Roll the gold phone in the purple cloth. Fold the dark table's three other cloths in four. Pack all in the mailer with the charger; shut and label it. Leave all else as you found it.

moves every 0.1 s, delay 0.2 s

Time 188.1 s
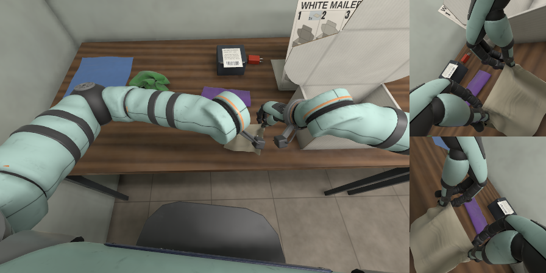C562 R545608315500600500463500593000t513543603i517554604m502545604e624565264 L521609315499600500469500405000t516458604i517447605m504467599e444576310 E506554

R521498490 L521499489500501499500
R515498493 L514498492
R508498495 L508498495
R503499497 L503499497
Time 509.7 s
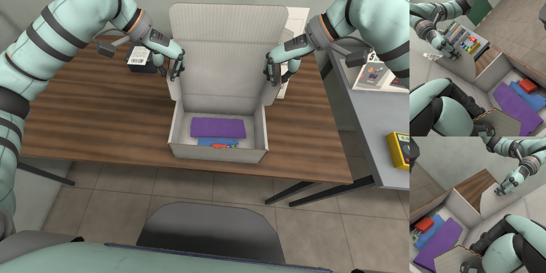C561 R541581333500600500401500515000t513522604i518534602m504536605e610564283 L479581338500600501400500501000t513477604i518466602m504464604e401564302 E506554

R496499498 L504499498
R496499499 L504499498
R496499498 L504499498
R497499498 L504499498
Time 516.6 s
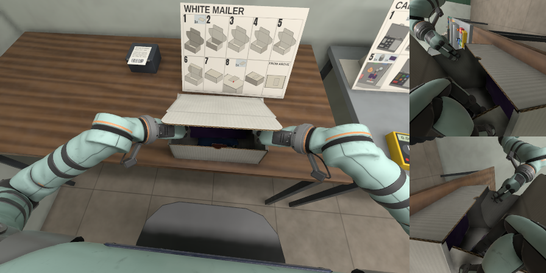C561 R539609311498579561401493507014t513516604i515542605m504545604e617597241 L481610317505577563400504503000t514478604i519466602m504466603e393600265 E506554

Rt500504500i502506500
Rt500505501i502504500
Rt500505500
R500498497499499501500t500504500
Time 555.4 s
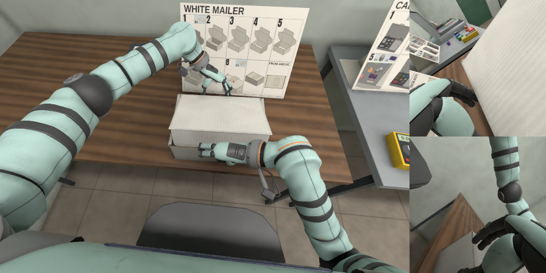C561 R503608294462589524411457518040t512513605i518566606m504566606e577621236 L507619354498597476400498502068t512501605i517420606m503420605e438571312 E506554

R501481503499498495500e505490534
R501481503499498495500e504488534
R501482504499498494500e506485535
R502483505499498494500e507483535
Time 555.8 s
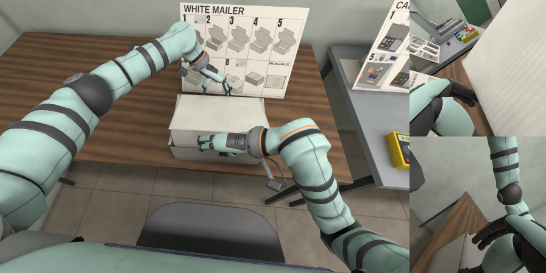C561 R504601296469593521407466516040t512513605i518566606m504566606e580617251 L507619354498597476400498502068t512501605i517420606m503420605e438571312 E506554

R503483507499498494500e507481534
R503484508499498493500
R503485509499497493500
R504487511498497493500
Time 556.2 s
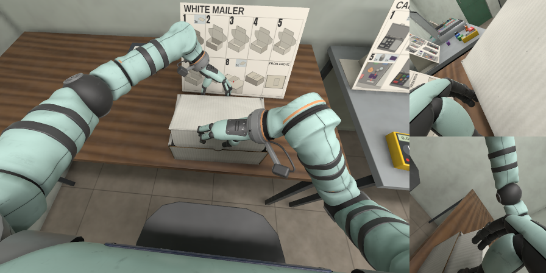C561 R505594299478596519404475513040t512513605i518566606m504566606e583608267 L507619354498597476400498502068t512501605i517420606m503420605e438571312 E506554

R504491512498498494500
R503497512499499495500
R503502512499499496500
R503504512499499496500e497498504
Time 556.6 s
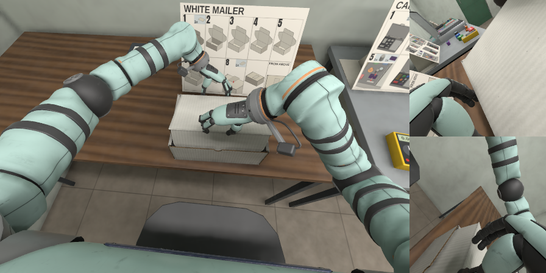C561 R507591305487598516402485511040t512513605i518566606m504566606e586600277 L507619354498597476400498502068t512501605i517420606m503420605e438571312 E506554

R502504509e496500502
R501504505500500499500e498501500
R500502501500500499500e499501500
R500499499
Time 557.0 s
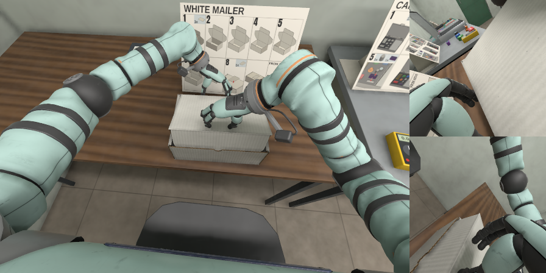C561 R509593309490598514401489510040t512513605i518566606m504566606e585599278 L507619354498597476400498502068t512501605i517420606m503420605e438571312 E506554

hold
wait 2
R499500499
R499501499499500499500
R499502499499500498500
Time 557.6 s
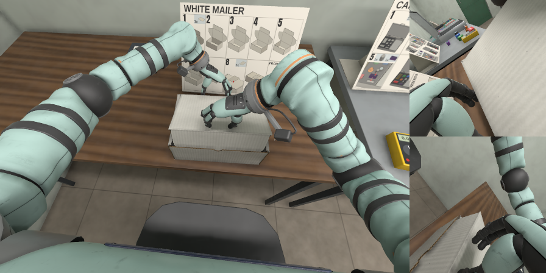C561 R508594309491599514401489510040t512513605i518566606m504566606e585599278 L507619354498597476400498502068t512501605i517420606m503420605e437571312 E506554

R499504499499501497500
R499504499499501497500
R499504498499500498500
R499505498
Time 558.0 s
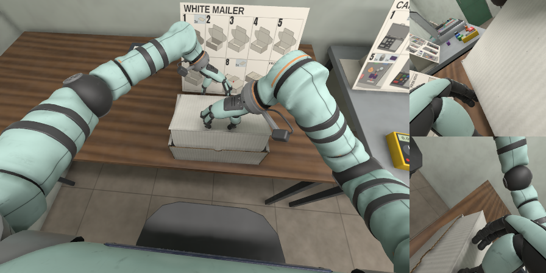C561 R508596309494599513401493511040t512513605i518566606m504566606e585598279 L507619354498597476400498502068t512501605i517420606m503420605e438571312 E506554

R499505498500500499500
R500504498499500499500t500500499
R500504498499499499500
R500504498t501500499
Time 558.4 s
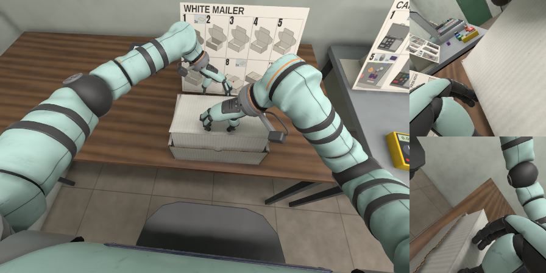C561 R508598309497599511401495511040t512513605i518566606m504566606e585599278 L507619354498597476400498502068t512501605i517420606m503420605e438571312 E506554

R499504497499500499500
R499505497
R500505497t500500501
R500504497499499499500
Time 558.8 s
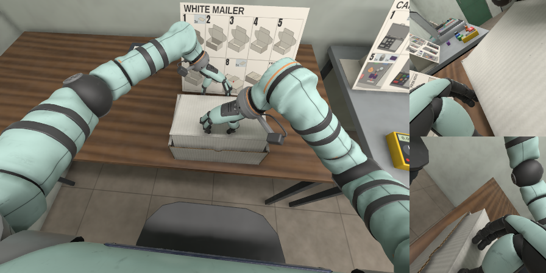C561 R508600308498599510401497510040t513513604i518565606m504566606e585599277 L507619354498597476400498502068t512501605i517420606m503420605e437571312 E506554

R500504498
R500504498i500500499e496505496
R499504498499500500500
R499505498
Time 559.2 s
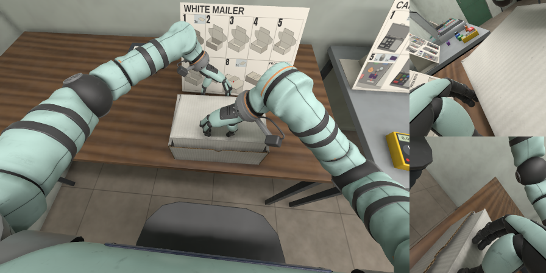C561 R508603308499600509400498509040t513513605i518566606m504566606e584601276 L507619354498597476400498502068t512501605i517420606m503420605e438571312 E506554

R500505498499500500500
R500504498i500500501
R500504498499500500500
R500504498
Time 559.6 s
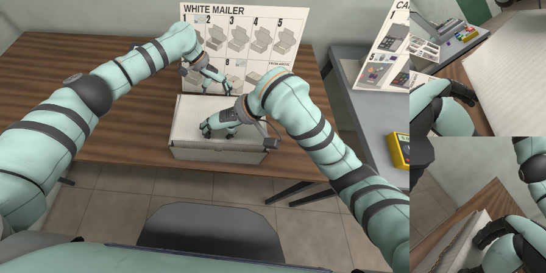C561 R508606307499600507400498509040t512513605i518566605m504566606e584602274 L507619354498597476400498502068t513501605i517420606m503420605e438571312 E506554

R500504498499500500500
R500505499t500499499
R499505499
R499504499t500499499
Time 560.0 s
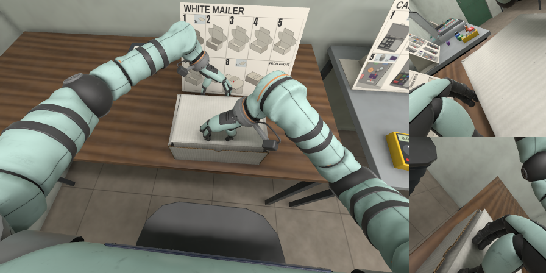C561 R508608307499600506400498509040t512513605i518566606m504566606e584603273 L507619354498597476400498502068t513501605i517420606m503420605e438571312 E506554

R500504499
R500504499t500500501
R500504499
R500503499i500501499
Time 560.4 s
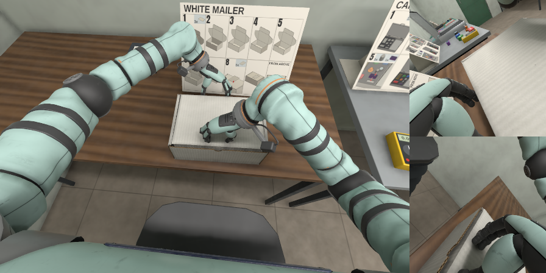C561 R508610307499600506400498509041t513512604i518565606m504566606e584605272 L507619354498597476400498502068t513501605i517420606m503420605e438571312 E506554

R500502499
hold
hold
Ri500500501
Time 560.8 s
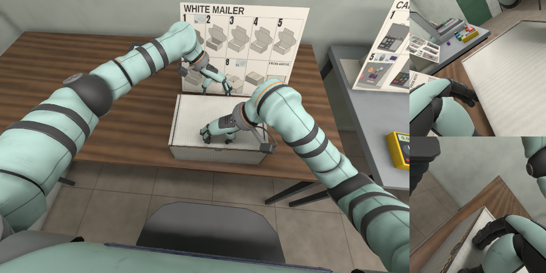C561 R508612307499600506400498509040t513513605i518566605m504566606e584606271 L507619354498597476400498502068t513501605i517420606m503420605e438571312 E506554

R500498499
R500496499t500500499
R500494499
R500492499e498498503
R500491499
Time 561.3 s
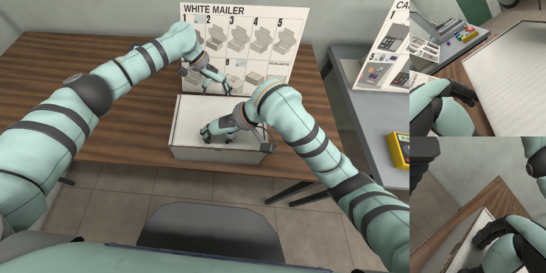C561 R508611307499600506400498509040t513513604i518566606m504566606e584605271 L507619354498597476400498502068t513501605i517420606m503420605e438571312 E506554

R500491499t500500501
R500491499
R500491499
R500493499
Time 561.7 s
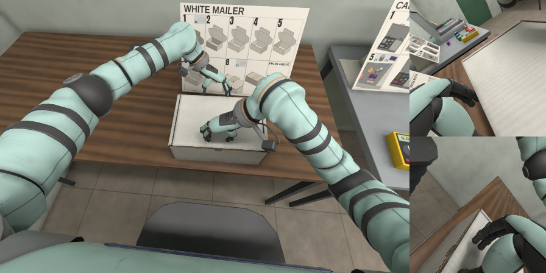C561 R508607307499600506400498509041t513513605i518566606m504566606e584603273 L507619354498597476400498502068t513501605i517420606m503420605e438571312 E506554

R500496499
hold
hold
R500497499 L500495500t500492500i500507500m500507500
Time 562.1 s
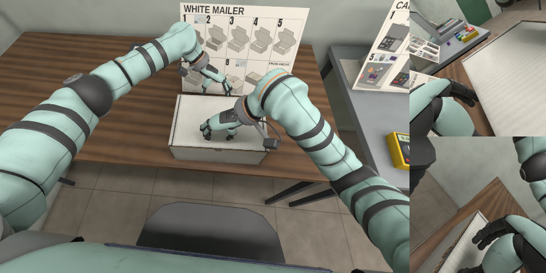C561 R508606307499600506400498509040t513513605i518566606m504566606e584602275 L507619354498597476400498502068t513501605i517420606m503420605e438571312 E506554

R501495499 L499490501t501481499i500514500m500511499
R502491500 L499483501501499500500t501468496i500522498m500515498
R504488500 L498477503502499500500t502464492i500524497m500514498
R506489499499501500500 L497479503502499500500t499505500i500497500m500501501e496486504
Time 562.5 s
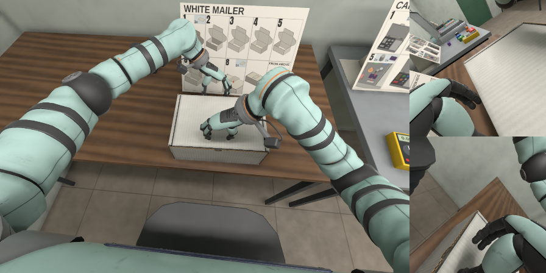C561 R509604307499600506400498509040t513513605i518566606m504566606e585601276 L507615354498597477400498501041t513485604i517433606m503430605e437569312 E506554

L498489500502499500500t499511502i500495501m500503501e496492502
Li500493501
hold
hold
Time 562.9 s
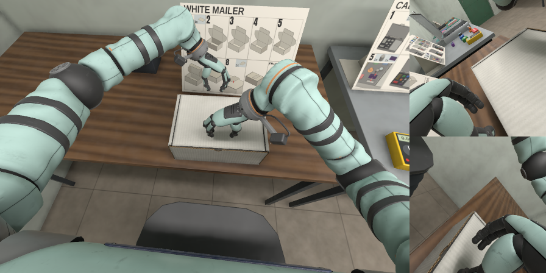C561 R510602307499600505401498510040t513513605i518566606m504566606e587599277 L506610355498598479400498500034t513482604i517436605m503436605e435566313 E506554

R502497499 L498496499
R504496499 L495494499501499500500
R508493500500501500500 L489489499503497500500
R513489500500502500500 L483483499504495500500
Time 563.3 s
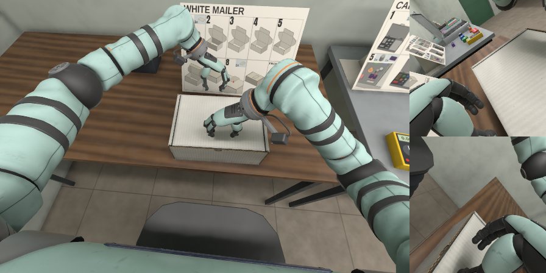C561 R511601307499600505401498510040t513513605i518566606m504566606e588598277 L505609356498598480400498499034t513484604i517437605m503437605e433566313 E506554

R517486500501503499500 L478479500505493501500
R520485501501503499500 L474476500506492501500
R520486501500503499500e515490499 L472479501506491500500
R518489501500503499500 L473485502506491499500
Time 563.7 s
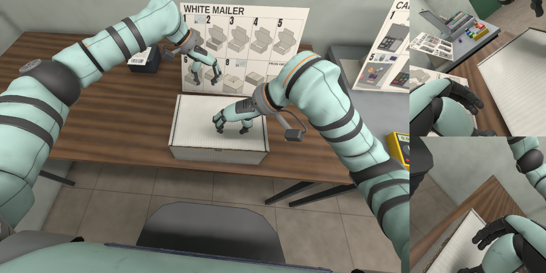C561 R519596308499600506401499514040t513513605i518566606m504566606e595594277 L496601356499599488401498489034t513484604i517437605m503437605e420562312 E506554

R516492501500502500500 L473491502505490498500
R515493501500502500500 L474495502504489497500
R513494501500503500500 L475497503504488496500
R512495501500503500500 L476498503504487495500
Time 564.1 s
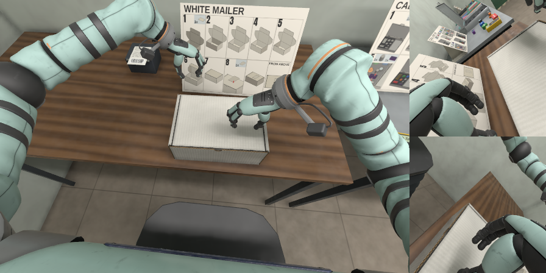C561 R526592309500600506402499518040t513513605i518566606m504566606e601591275 L484596358503600496404502474034t513484604i517437605m503437605e407560306 E506554

R512496501500502500500 L477498503504487495500
R511496501500502500500 L477498503504488495500
R511497501500502500500e504500496 L477498503504488495500
R510497501500502500500e503500496 L478498504504488495500
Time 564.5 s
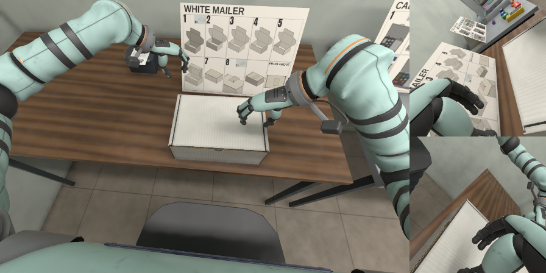C561 R531591310500600506402499522040t513513605i518566606m504566606e605589273 L474596360511599504411512456034t513484604i517437605m503437605e396561299 E506554

R509497500500503500500e504499496 L479498504505488495500
R509497500500503500500e505498496 L479499504505487495500
R509497500500502499500e504498497 L479499504504487495500
R508497501500502499500e504498497 L480499505504488496500
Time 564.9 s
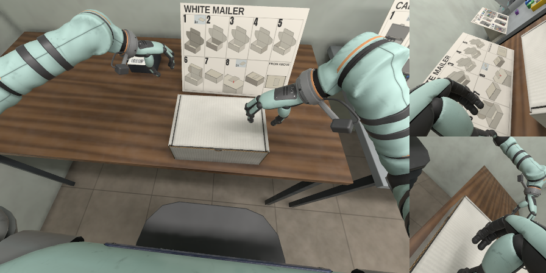C561 R536590310500600505403498525040t513513605i518566606m504566606e607589271 L465596362517598514423522441034t513484604i517437605m503437605e388562291 E506554

R508497501500503500500e504499497 L480499505505488496500
R508497501 L480500505506488495500
R507498500500502500500 L479501506507489495500
R507498500500503500500 L480503506507489496500
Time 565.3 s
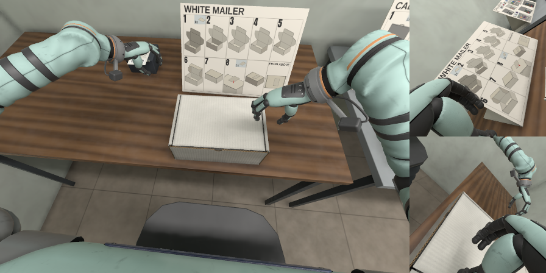C561 R539589311500600505404499529040t513513605i518566606m504566606e609588270 L456596365521595524437532429034t513484604i517437605m503437605e382562284 E506554

R506497500 L480505506508489496500
R506497500500502500500 L480506506509489496500
R506498501500502500500 L480508507509489496500
R506498501500502500500 L481509508508489495500
